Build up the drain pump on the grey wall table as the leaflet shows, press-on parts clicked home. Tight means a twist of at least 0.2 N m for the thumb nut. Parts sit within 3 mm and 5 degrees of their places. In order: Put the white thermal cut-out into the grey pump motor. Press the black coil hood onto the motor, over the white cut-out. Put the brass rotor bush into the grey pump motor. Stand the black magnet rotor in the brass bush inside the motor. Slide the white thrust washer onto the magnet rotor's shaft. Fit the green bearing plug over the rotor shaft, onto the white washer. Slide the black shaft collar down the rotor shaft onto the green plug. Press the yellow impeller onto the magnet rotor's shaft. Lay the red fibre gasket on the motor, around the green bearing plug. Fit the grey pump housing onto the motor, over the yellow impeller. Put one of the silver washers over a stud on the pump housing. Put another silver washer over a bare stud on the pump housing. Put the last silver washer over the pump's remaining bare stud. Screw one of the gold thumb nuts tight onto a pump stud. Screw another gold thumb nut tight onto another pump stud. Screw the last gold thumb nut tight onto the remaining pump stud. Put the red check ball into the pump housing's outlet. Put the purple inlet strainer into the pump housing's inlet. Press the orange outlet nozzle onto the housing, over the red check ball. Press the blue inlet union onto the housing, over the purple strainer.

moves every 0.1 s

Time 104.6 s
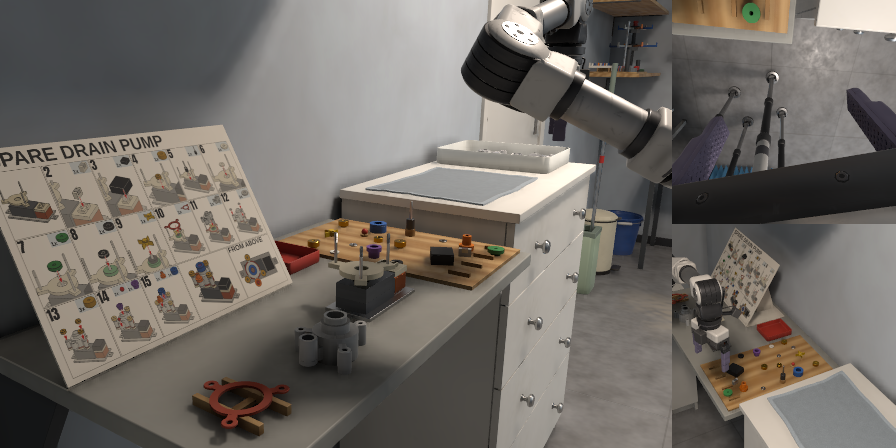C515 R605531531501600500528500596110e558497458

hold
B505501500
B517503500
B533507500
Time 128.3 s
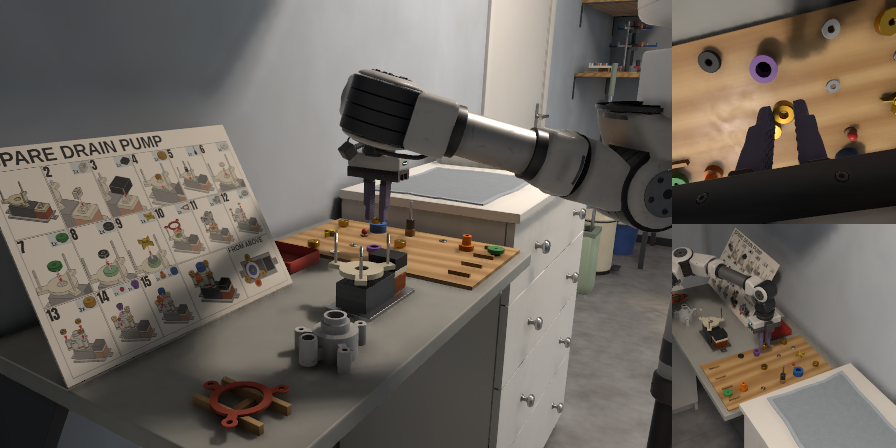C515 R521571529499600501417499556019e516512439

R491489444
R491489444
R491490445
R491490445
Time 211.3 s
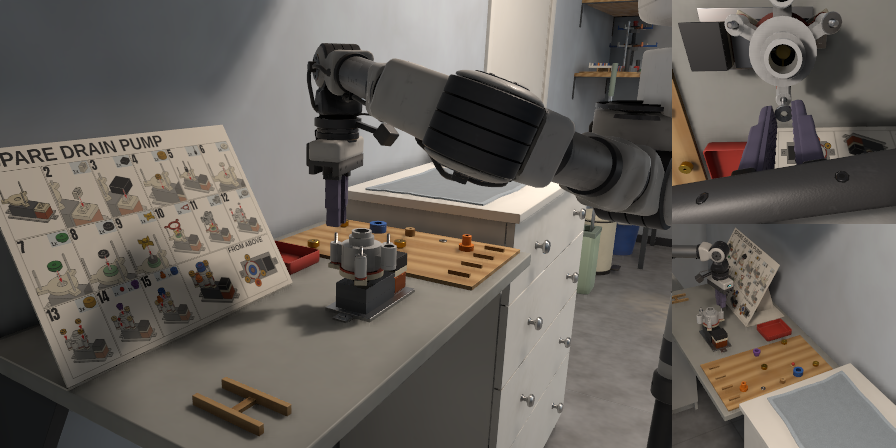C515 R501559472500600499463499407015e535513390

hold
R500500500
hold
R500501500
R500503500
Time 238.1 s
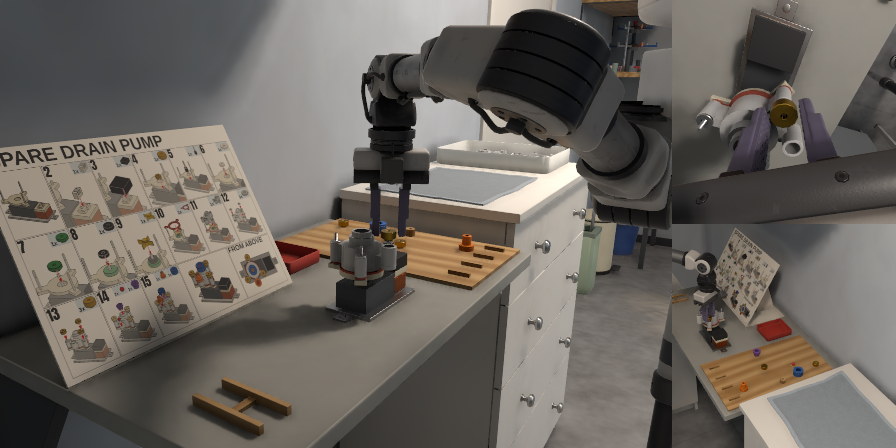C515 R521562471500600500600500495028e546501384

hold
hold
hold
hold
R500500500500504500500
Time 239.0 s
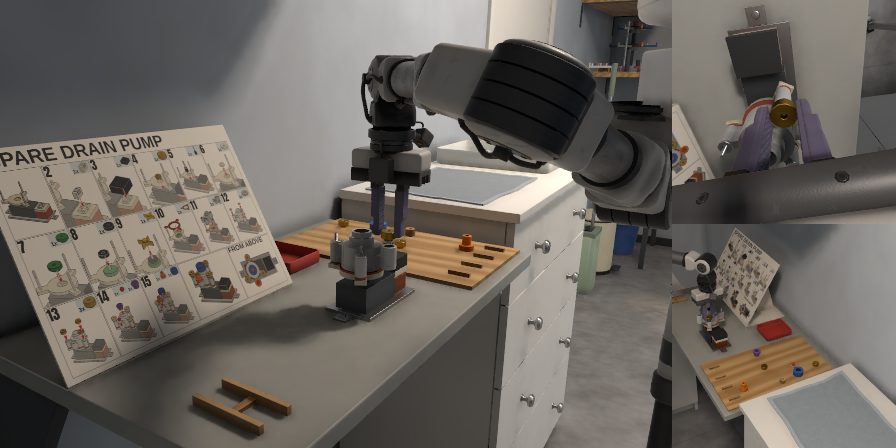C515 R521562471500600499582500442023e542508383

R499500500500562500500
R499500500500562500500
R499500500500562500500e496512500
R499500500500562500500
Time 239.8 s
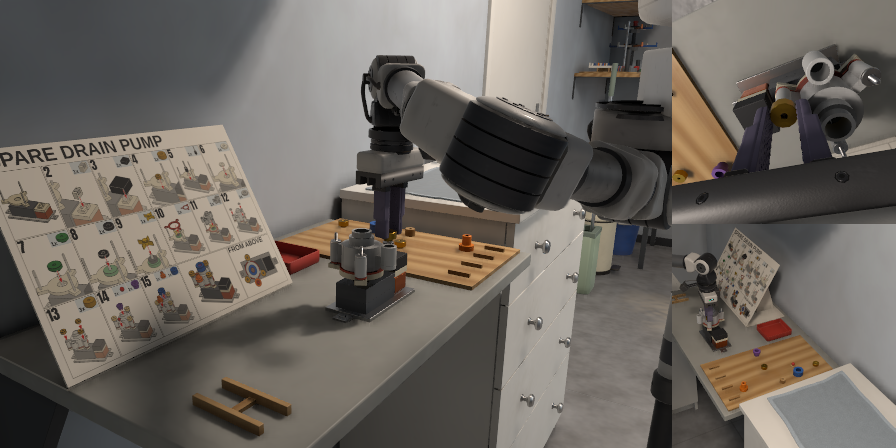C515 R521562471500600500425500433023e538518384

R499500500500561500500e501498500
R499500500499562500500e499500501
R499500500499562500500e501495500
R499500500500562500500e500501500
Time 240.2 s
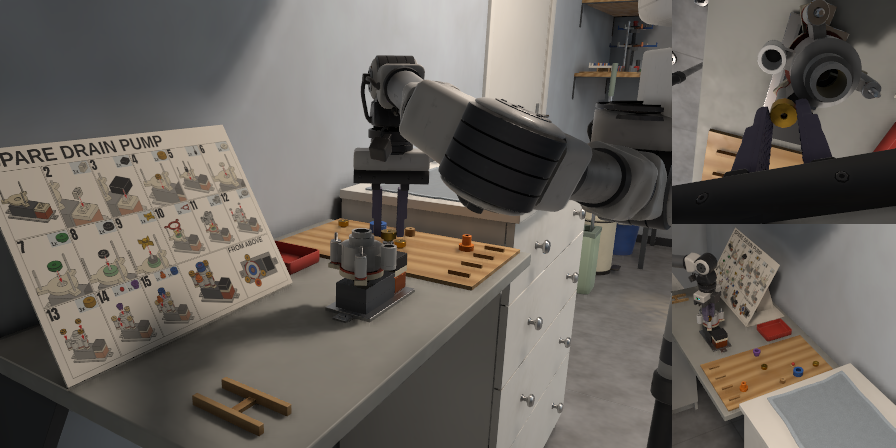C515 R521562471500600499401500516023e538518384

R499500500500562500500e502496499
R499500500500562500500e499502501
R499500500499562500500e500497501
R499500500499562500500e498502501
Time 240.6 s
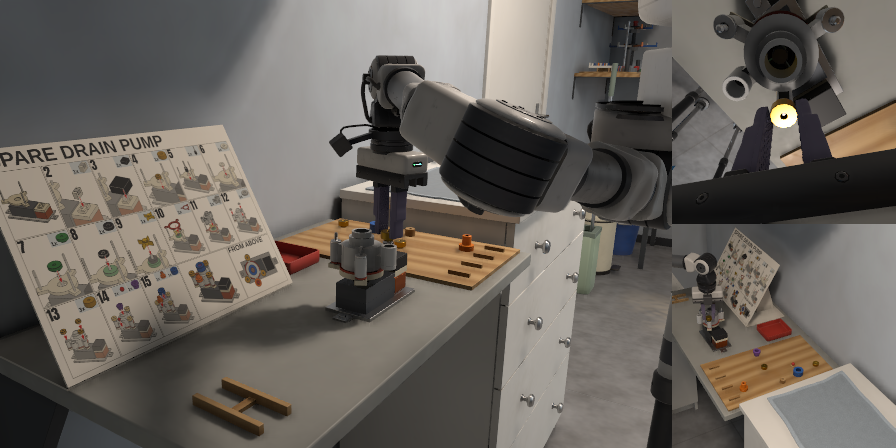C515 R521562471500600500451500587023e538519384

R499500500500562500500e501496501
R499500500500562500500e499501502
R499500500499561500500e500496502
R499500500499562500500e498503501
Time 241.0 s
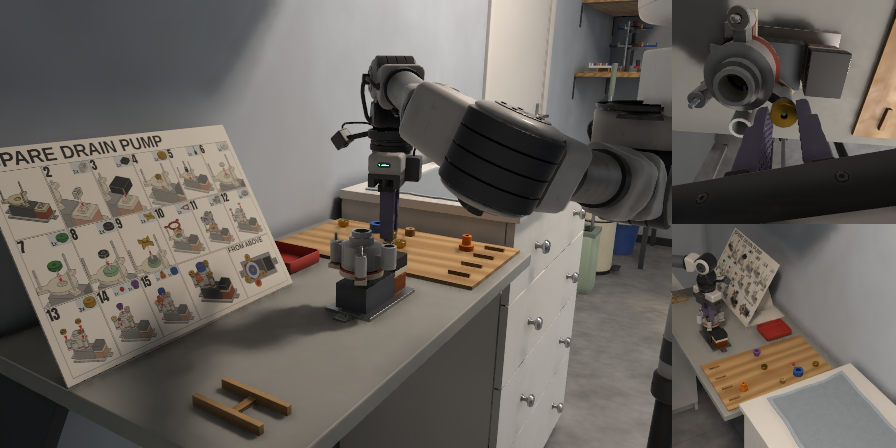C515 R521562471500600500538500593023e538519384

R499500500500562500500
R499499500500558500510
R499499501500537500505
R500499501500514501500
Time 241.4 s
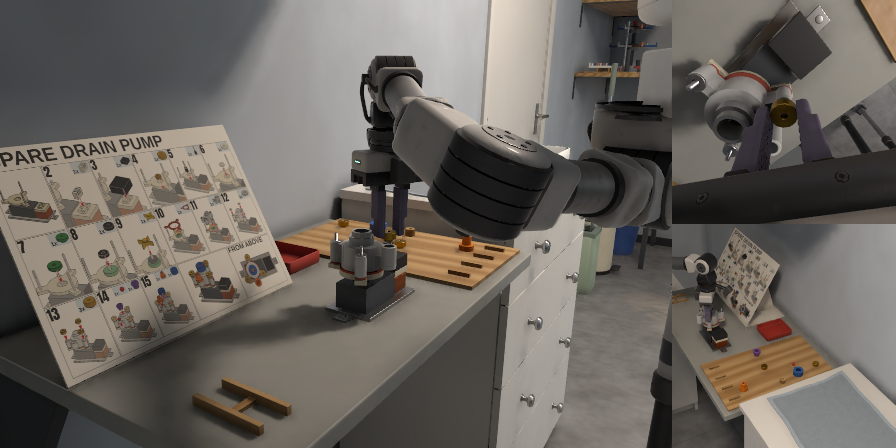C515 R521562471501600500591500541026e536525385

R500500500
R500501500500500500500
R500500500
R500499500500496500500
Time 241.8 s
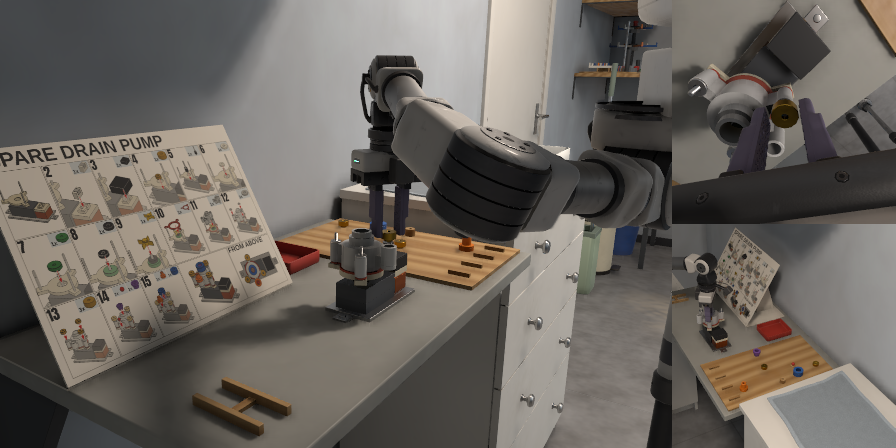C515 R521562471500600500592500539028e536525385

R500496500500475500500
R500493500500452500500e508475497
R500494500500440500500e511468497
R500497500500438500500
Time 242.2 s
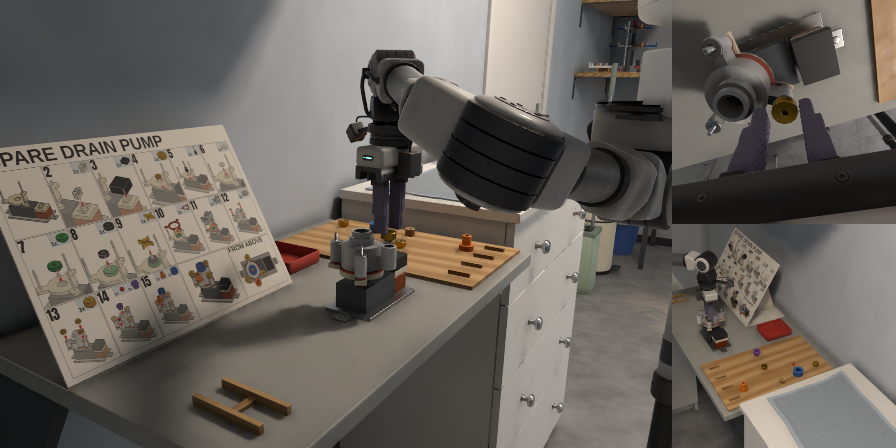C515 R521560471500600499556501583028e538517384

R500499500501438500500
R500500500501438500500
R500500500500439500500e509480500
R500500500500438500500e506488500
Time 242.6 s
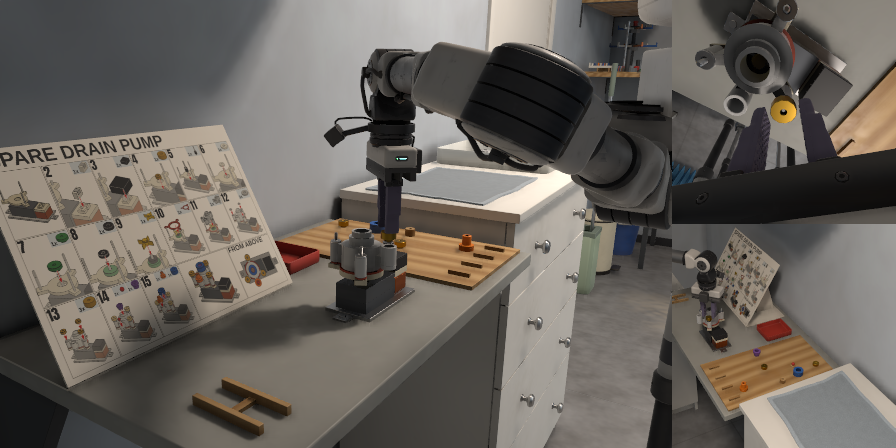C515 R521560471500600499471501596028e543506384

R500500500501438501500e502499498
R500500500501438501500e502498499
R500500500500438500500e500499500
R500500499500438500500e501499500
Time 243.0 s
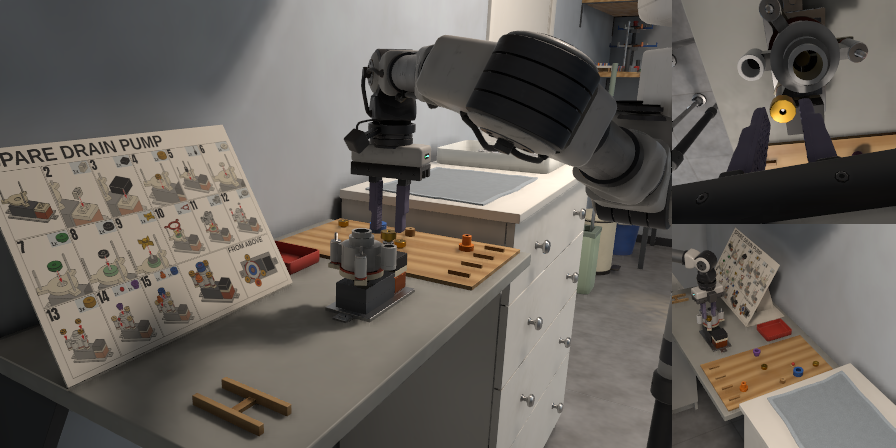C515 R521560471500600500407500536028e544505384

R500500500500438500500e500500499
R500500500501438500500e500501499
R500500500500438500500e500500500
R500500500500438501500e499503500
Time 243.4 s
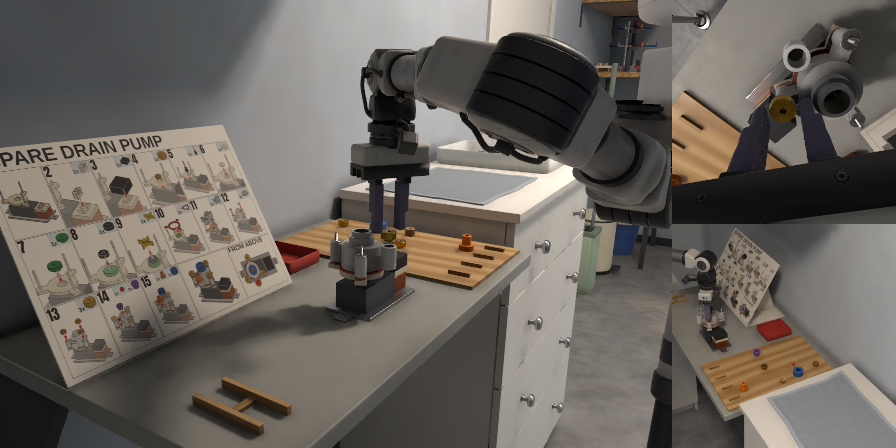C515 R521560471500600500413500450028e544505384

R500500500500438501500e499502500
R500500500500438500500e500498500
R500500500500438500500e500499500
R500500500500438501500e502496500
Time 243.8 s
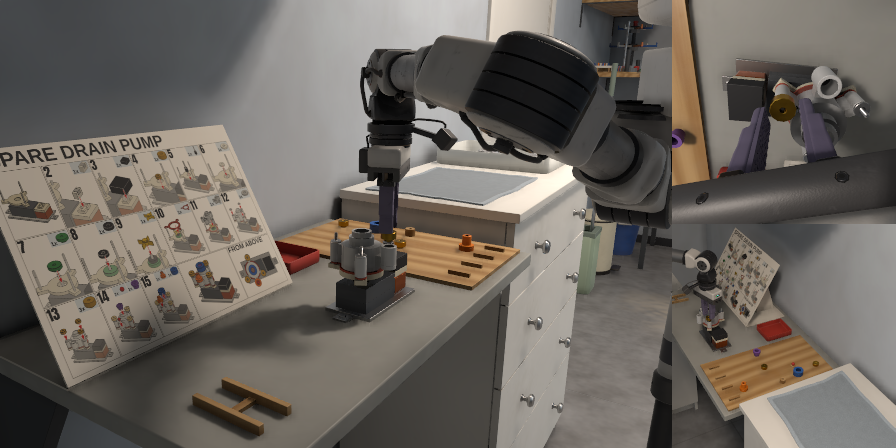C515 R521560471500600499485499401028e543505384

R500500500500438501500e500501499
R500500500500438500500e498504499
R500500500501438500500e500501500
R500501500500438500500
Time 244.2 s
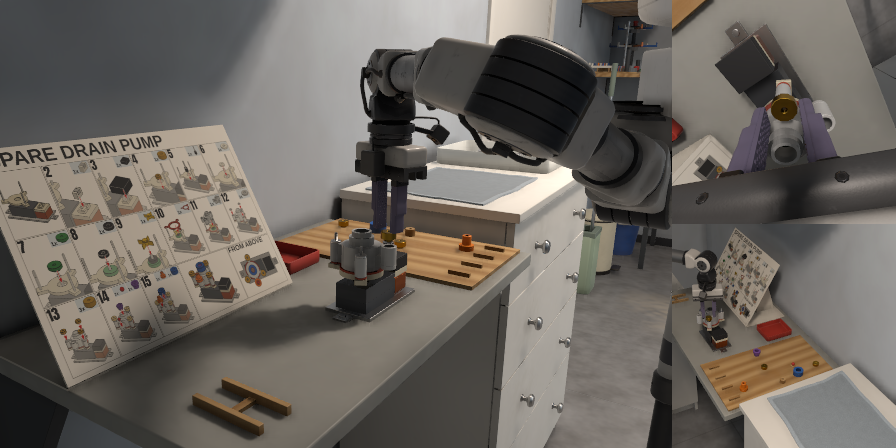C515 R521560471500600500568500427028e543505384

R501504500500438500500e511476503
R501507500500442501500e512476504
R500506500500463500500
R500503500500486500500
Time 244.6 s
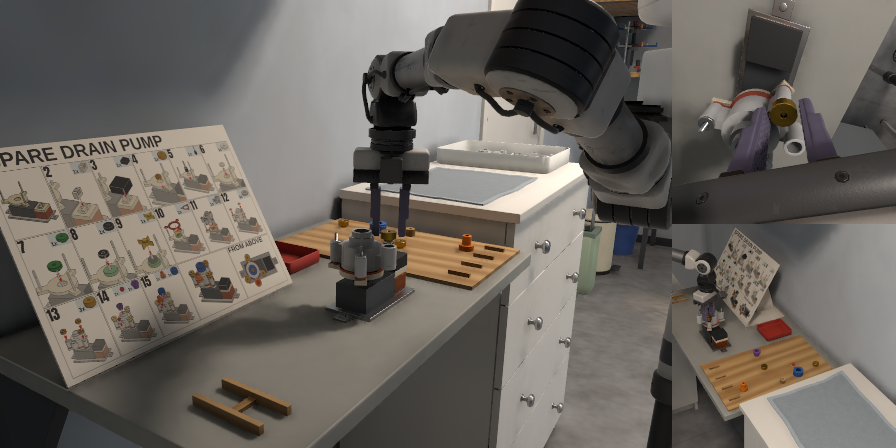C515 R521562471500600499600500494028e548497385

hold
R500500500
R499500500500500500486
hold
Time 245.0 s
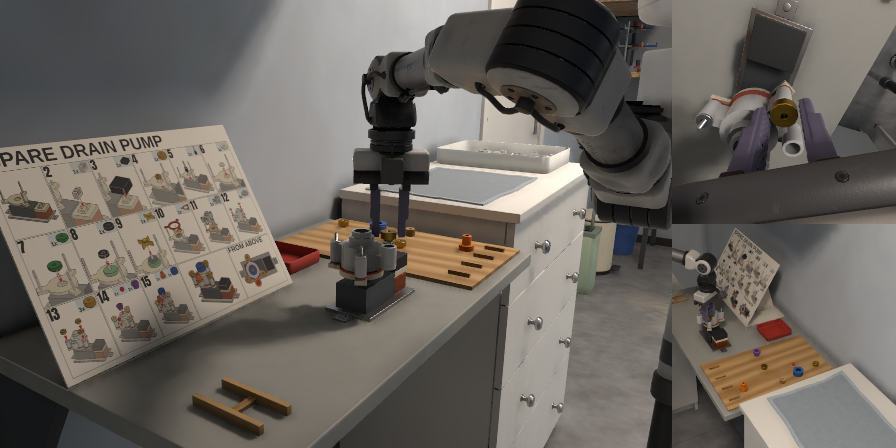C515 R521562471500600499600500496028e548496385

R500500500
hold
R500499500500505500500
R500499500500525500500
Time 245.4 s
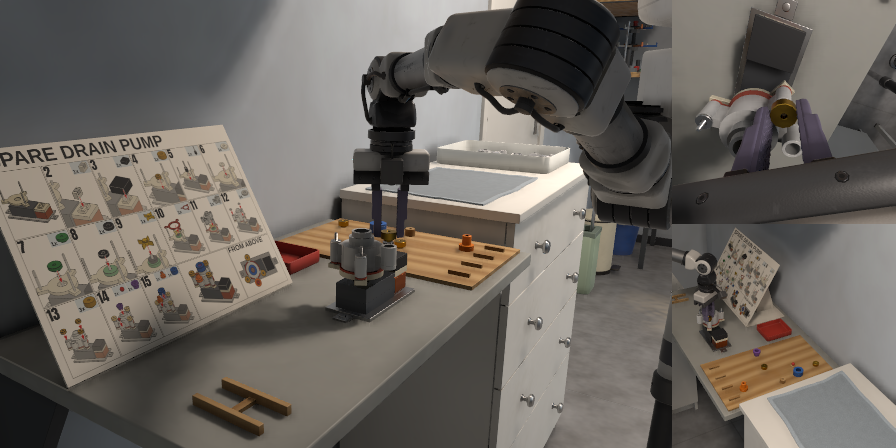C515 R521562471500600499600500493023e547497385

R500499500500547500500
R500499501500559500500
R500499501500562500500e486531496
R500499501500562500500
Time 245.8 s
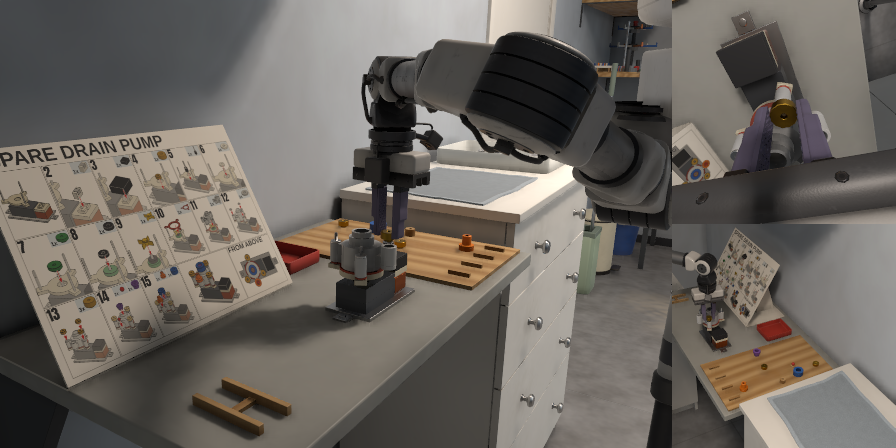C515 R521562471500600499567500426023e543507384

R500499501500562499500
R500499501500562499500
R500499501500562499500
R500499500500561500500e497509500
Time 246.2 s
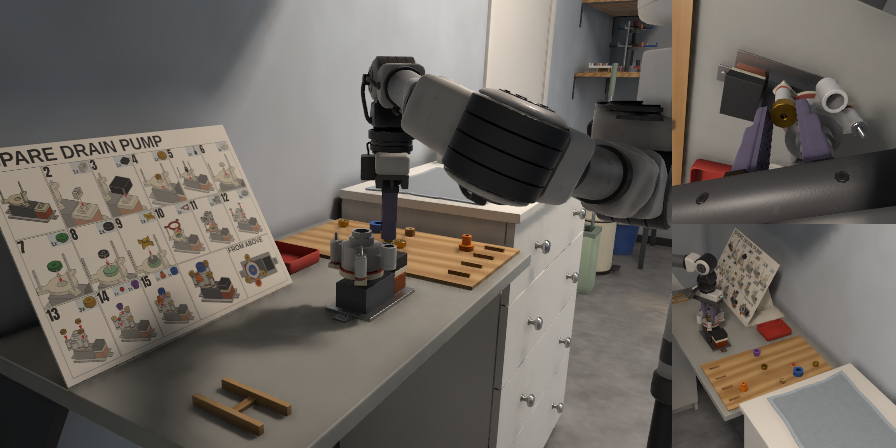C515 R521562471500600499484499401023e538518384

R500499500500561500500e500501500
R500499500500562500500e502498498
R500499500500562500500e500502500
R501499500499562500500e500499500
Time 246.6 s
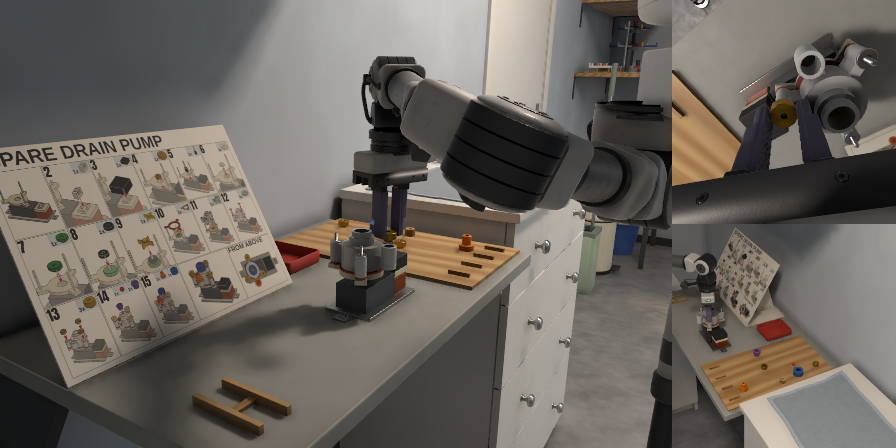C515 R521562471500600500413500450023e538518383

R500499500499562500500e501495500
R500499500499562500500e501497499
R500499499499562500500e501498500
R500499499499562500500e500501500
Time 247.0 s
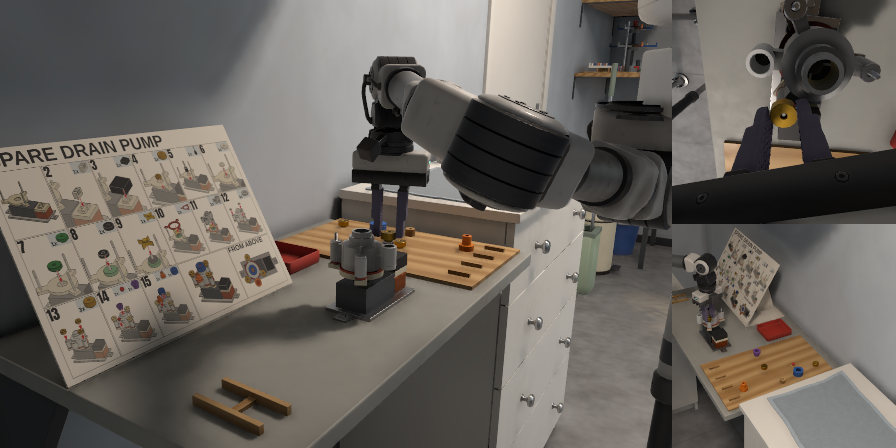C515 R521562471500600500407500537023e539518383

R500499499499562500500e500499500
R500499499499562500500e499502500
R500499499499561499500e500498500
R499499499499561499500e499500501
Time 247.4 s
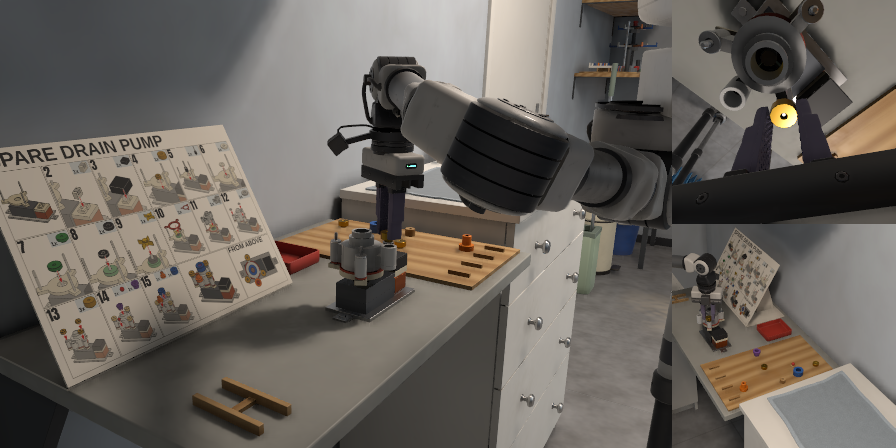C515 R522562471500600500470500595023e539518383

R499499500499562500500e500497501
R499499500499562500500e499499501
R499499500499562500500e499499501
R499499500499562500500e499501499
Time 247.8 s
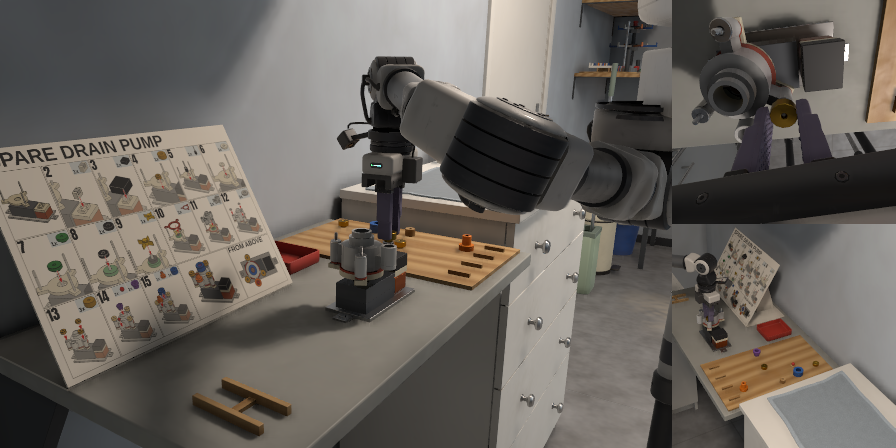C515 R521563471501600500556500583023e538519384

R499499500500558500510
R499499500500537501505
R499499500500514501500
hold
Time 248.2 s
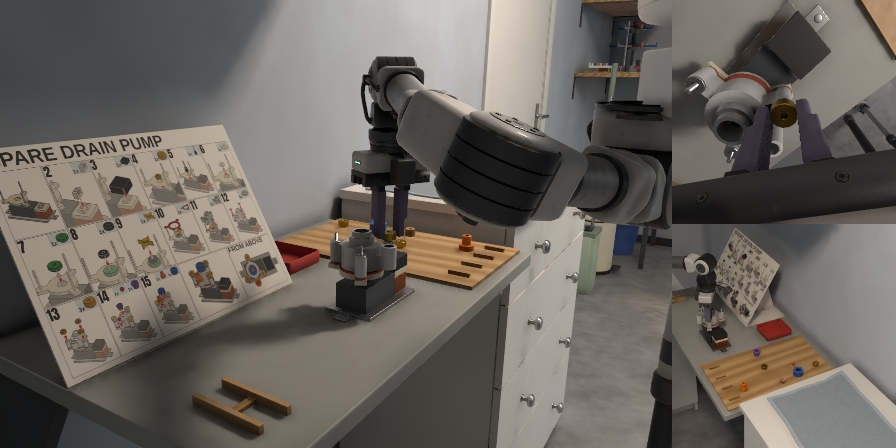C515 R521563471500600500591500541023e537522384

R499499500500500500500
hold
R500499500500496500500
R501496500500475500500e505485499
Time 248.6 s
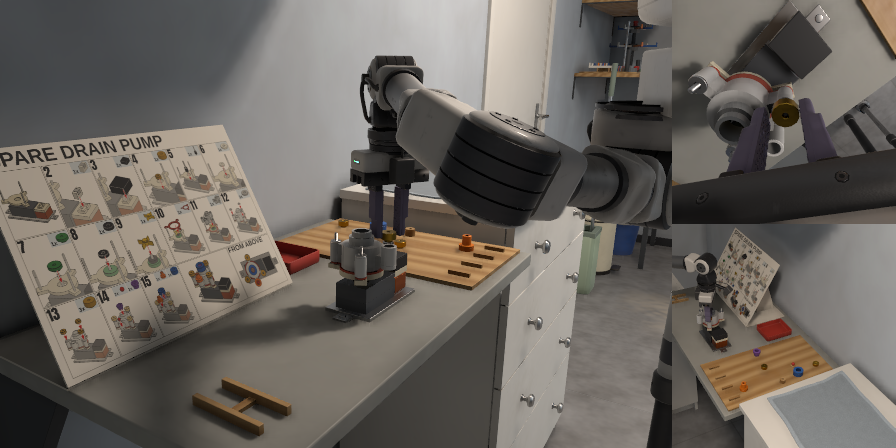C515 R521562471500600500591500541028e537522384

R501493500500452500500e509473499
R500494500500440500500e511470499
R500498500500438500500e512471499
R500500500500438500500
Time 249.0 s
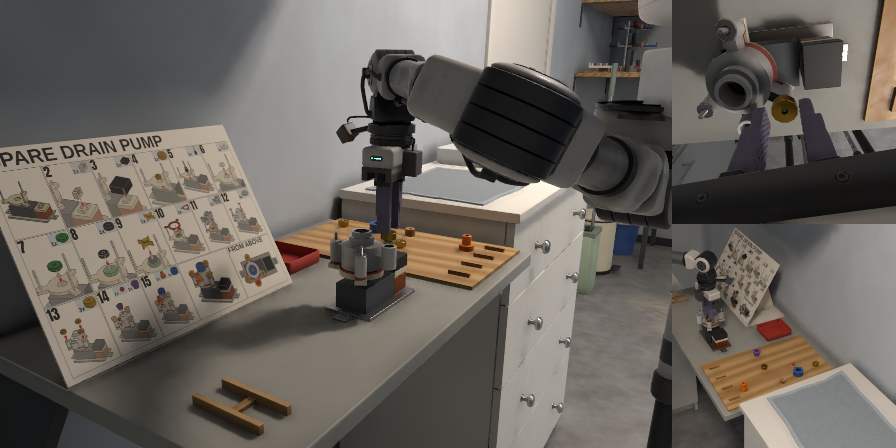C515 R521560471500600499535500594028e541510384

R501500500500438500500e508483500
R501500500501438501500e505493499
R500500500501438501500e500502499
R500500500501438500500e500502499
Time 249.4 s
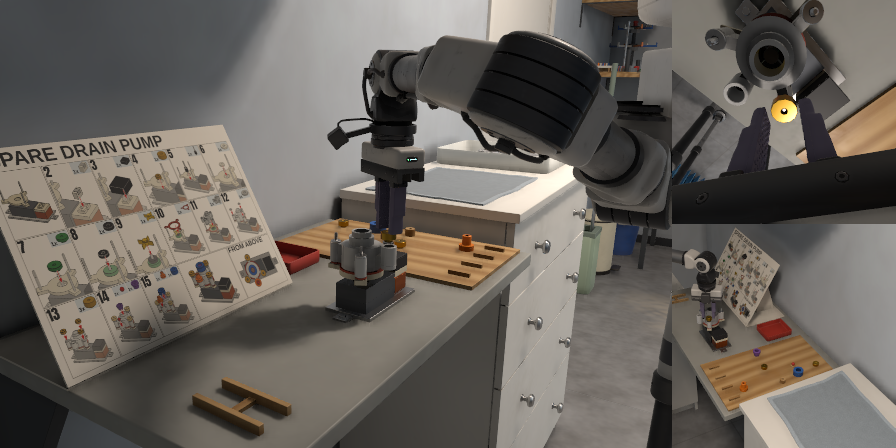C515 R521560471500600500448500586028e544505384

R500500500500438500500e500499500
R500500500500438500500e500500500
R500499500500438500500e501497500
R500500500501438500500e500501500
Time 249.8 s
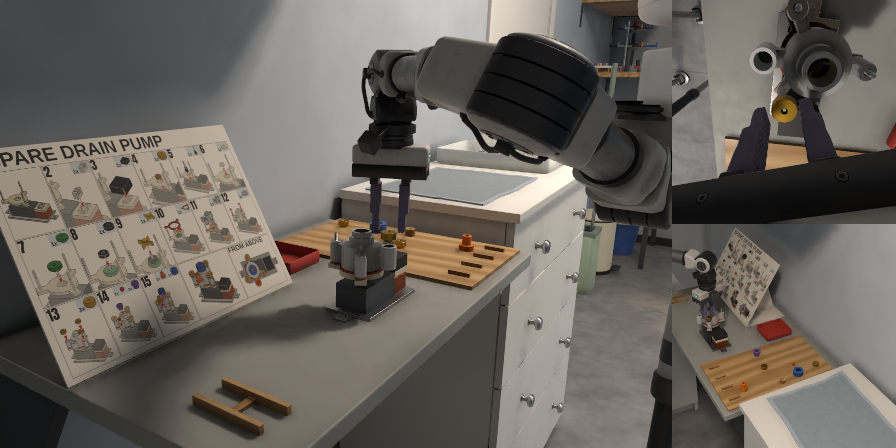C515 R521560471500600500401500513028e544505384

R500500500500438501500e498504500
R500500500500438501500e500501500
R500500500500438500500e499501500
R500500500501438500500e502497500
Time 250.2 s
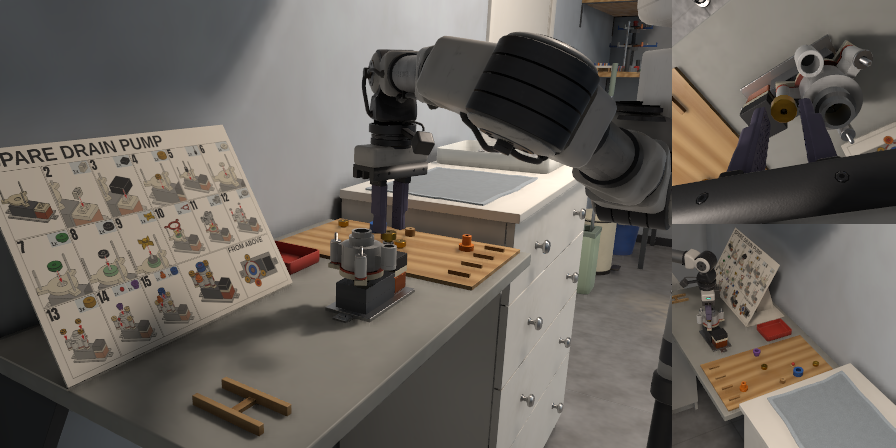C515 R521560471500600499428500431028e543506384

R499500500500438500500e500499500
R500500500500438500500e500500501
R500500501500438501500e500499500
R500500500500438501500e498503500
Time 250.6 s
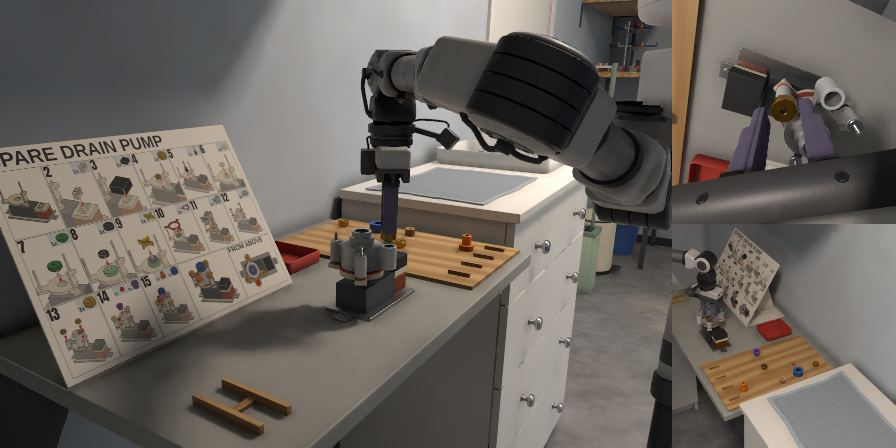C515 R521560471500600500509500400028e544505384

R500500500500438500500e499501500
R500500500501438500500e500501500
R500501500500438500500
R500504500500438500500e510479502
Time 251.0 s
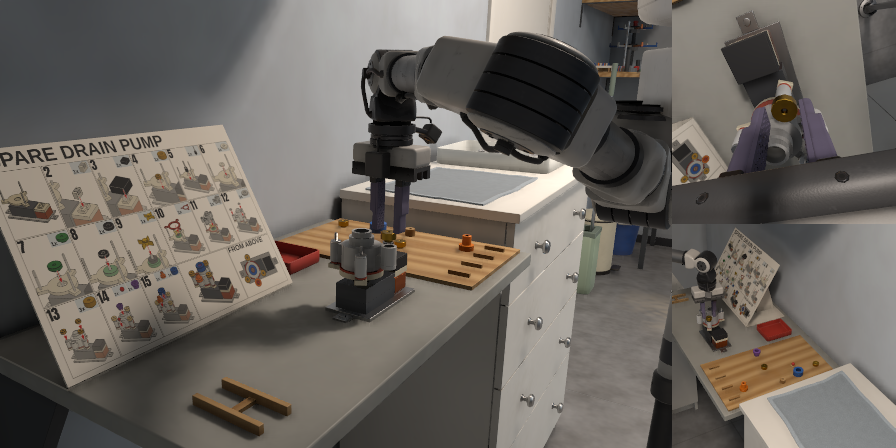C515 R521560471500600500584500445028e544504384

R500508499500442500500e511477504
R501506499500463500500
R500502500500486500500
hold
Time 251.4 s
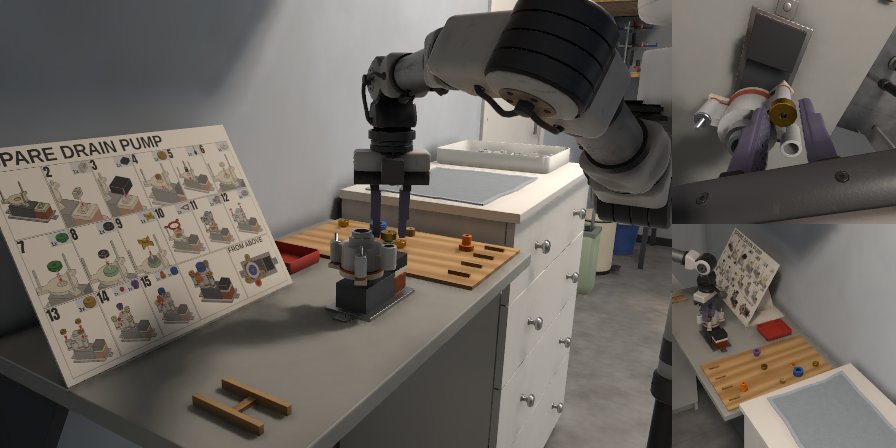C515 R521562471500600499600500498028e547497385

hold
R500500500500500500486
hold
hold
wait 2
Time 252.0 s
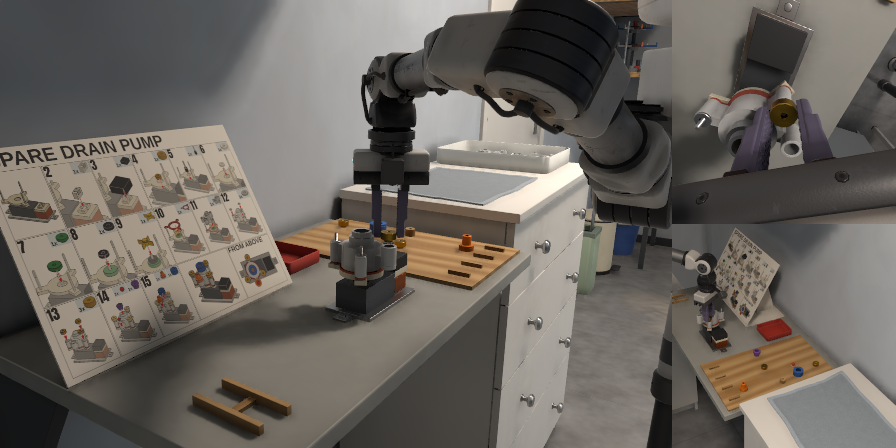C515 R521562471500600499600500498024e547497385

hold
R500500500500505500500
R500500500500525500500
R500500500500548500500
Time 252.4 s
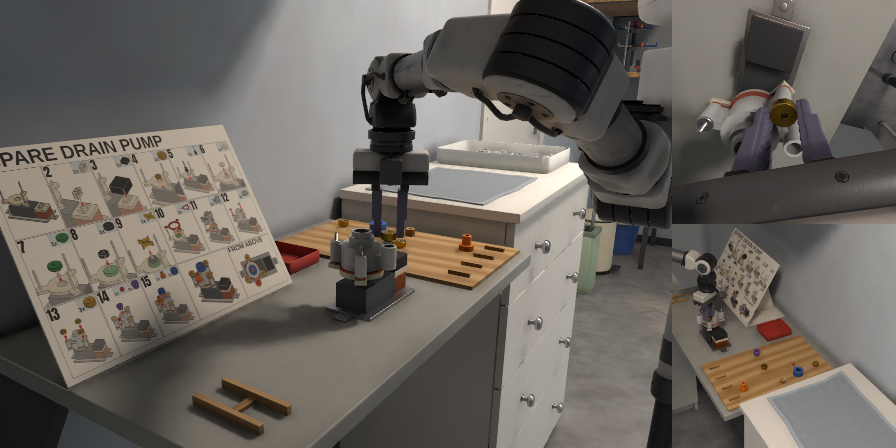C515 R521562471500600499599500483023e546499385

R499500500500559500500e487530495
R499500500500562500500
R499500500500562500500
R499500500500562500500e488530500
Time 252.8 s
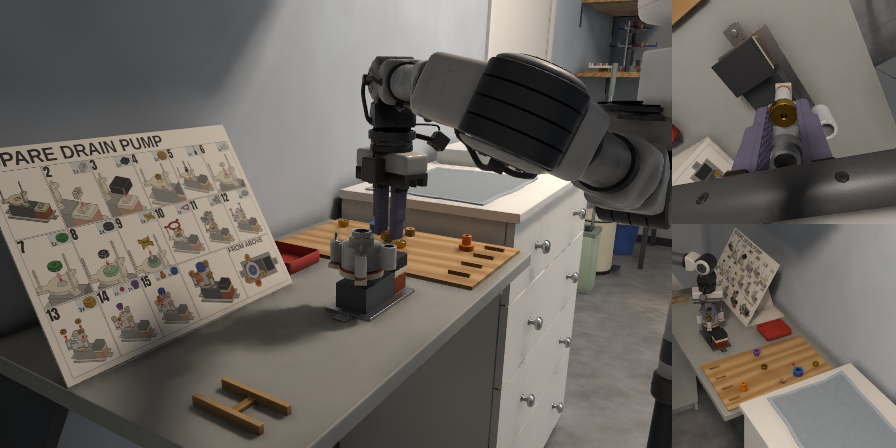C515 R521562471500600500550500414023e541511383

R499500500500562500500
R499499500500562500500e494515502
R499500500499562500500e497505501
R499500500499562500500e500498500
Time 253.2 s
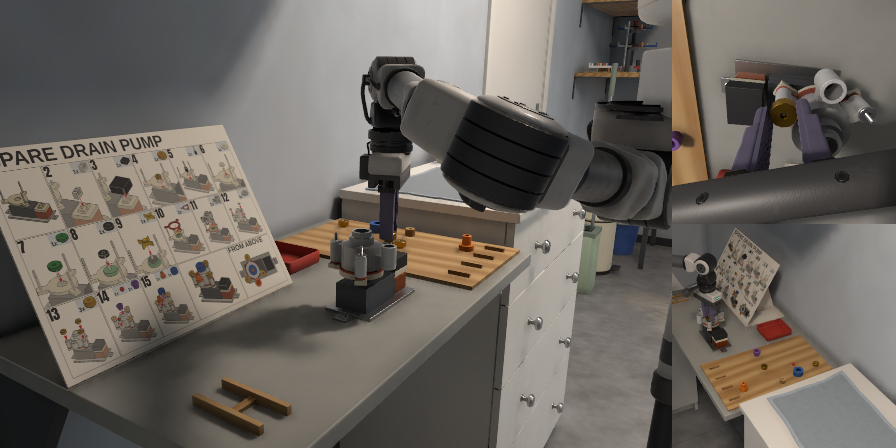C515 R521563471500600500464500407023e538519384

R498500500499562500500e499500501
R498500500499562500500e500497501
R498500501499562500500e499498501
R498500501500561500500e501497499
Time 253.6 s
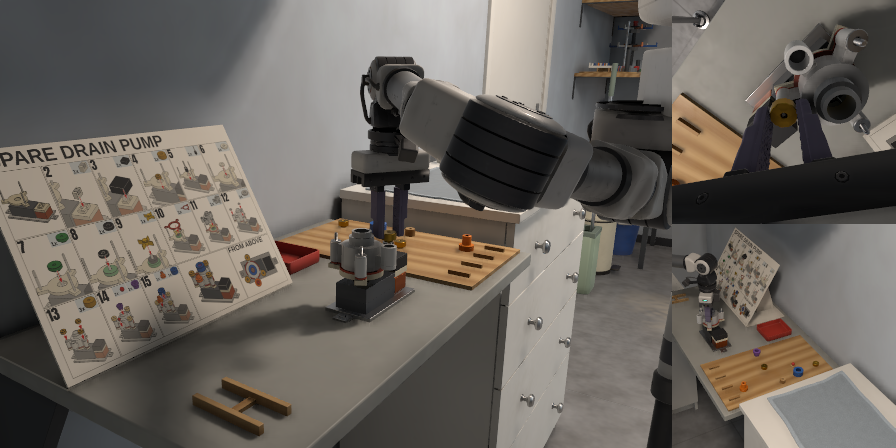C515 R521563471500600499405500470023e538518384

R498500501500562500500e499502500
R499500501500562501500e500499501
R499500501500562500500e500500499
R499500501500562500500e501497500
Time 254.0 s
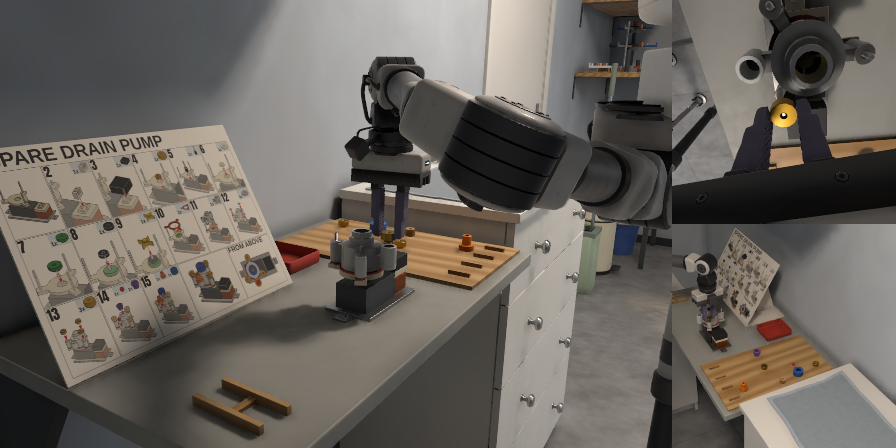C515 R522563471500600499417501556023e538518384

R499500501500562500500e500500500
R499500501500562500500e500499500
R499500501500562500500e499501501
R499500501500562500500e501497500
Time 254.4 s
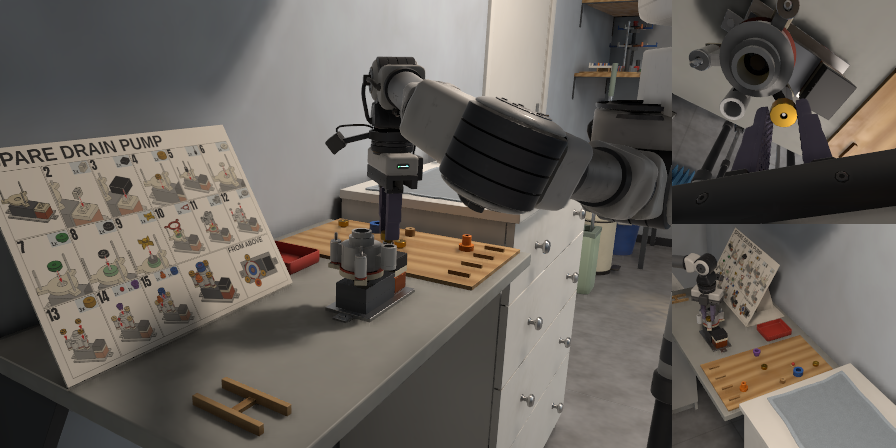C515 R522563471500600500492500600023e538519384

R499500501500562500500e500500501
R499500501500562500500e500498501
R499500501499562500500e498500502
R499499501500558500510
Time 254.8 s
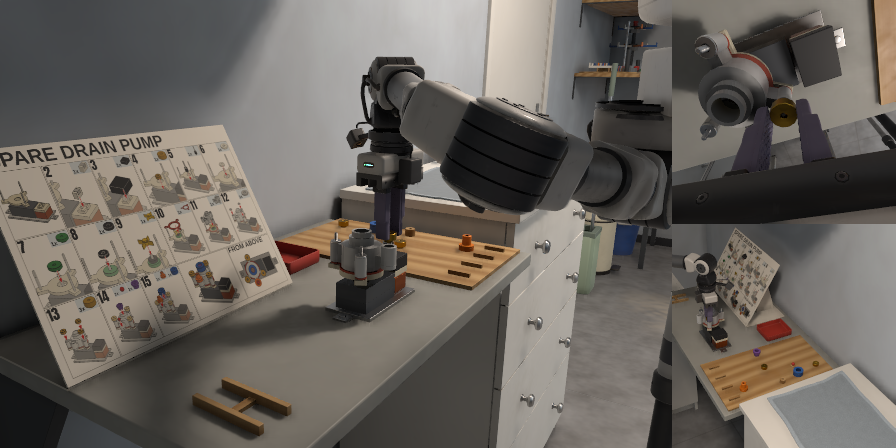C515 R522563471500600500573500569023e538519384

R499499501500537500505
R500499501500514501500
R500499501500502501500
hold
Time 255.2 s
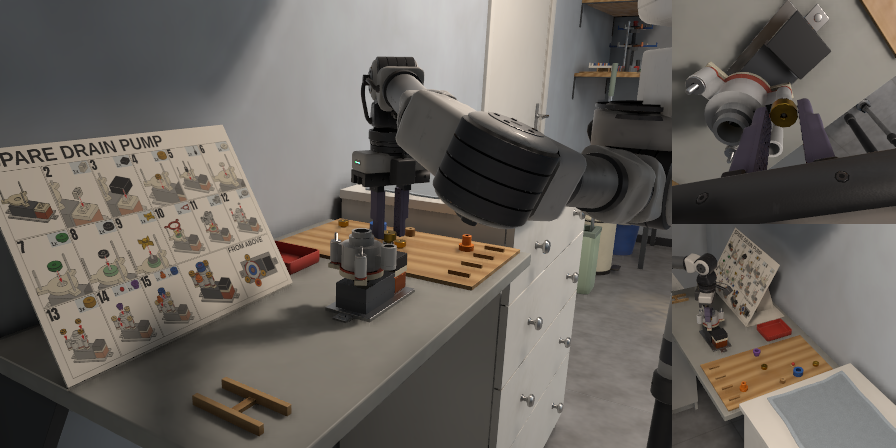C515 R521562471500600499591500541028e537522384

hold
R500500500500496500500
R500496500500475500500
R500493500500452500500e509474498
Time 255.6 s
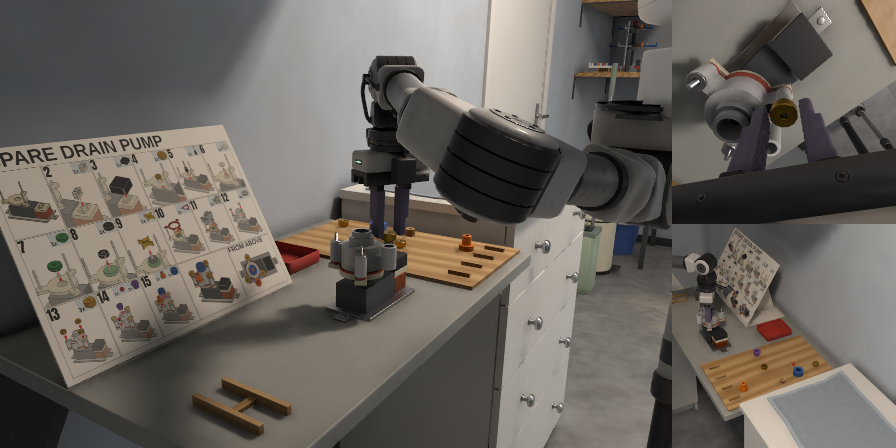C515 R521562471500600499585500553028e537520384

R500494500500441500500e512469498
R500498500501438500500e512472500
R500500501501438500500
R500500500500438500500e508482500
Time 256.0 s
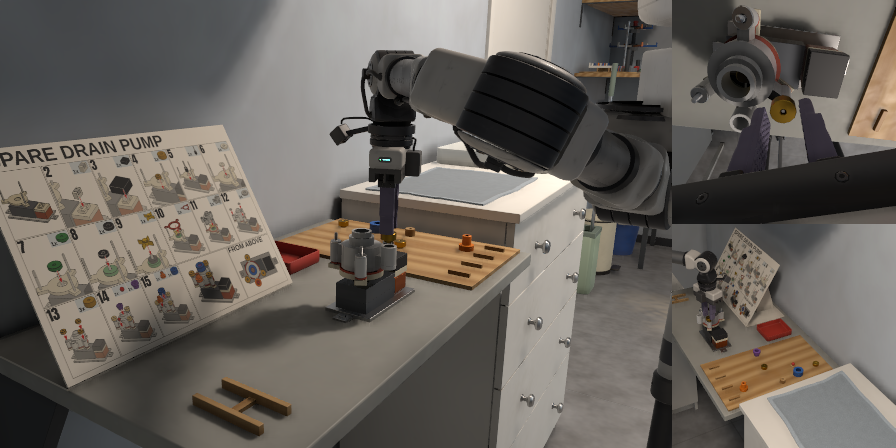C515 R521560471500600500513500599028e542508384

R500500500500438500500e505488501
R499500500501438501500e501499500
R499500500500438501500e499503499
R500500500500438500500e499502500
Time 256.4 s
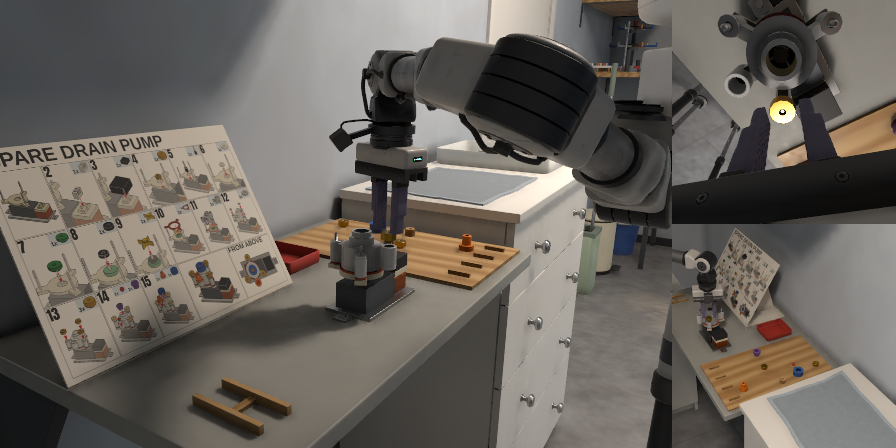C515 R521560471500600500431500572028e543506384

R500499500501438500500e500502499
R500500500501438501500e502498499
R500500500500438500500e499501500
R500500500500438500500e500499501
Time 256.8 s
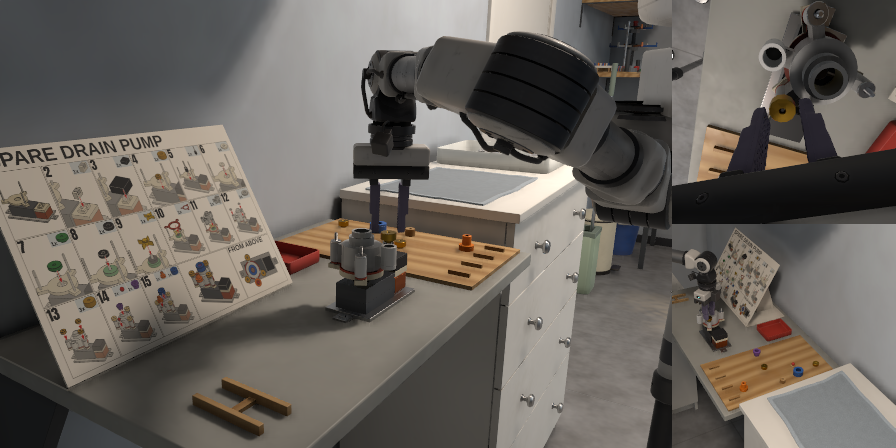C515 R521560471500600500400500491028e543506384

R500500500500438500500e500500500
R500500499500438501500e500501499
R500500500500438501500e501497500
R500500500501438500500e500501500
